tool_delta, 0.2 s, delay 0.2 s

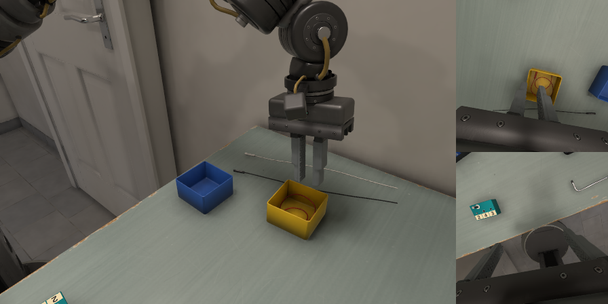R -382 302 209, 0 100 0, -77 0 -64, 110. L 113 315 398, 5 98 -19, -79 15 59, 19. Camera 431, -2 56 83, 100 4 0

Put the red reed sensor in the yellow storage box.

R500500500 L501493478502499500541
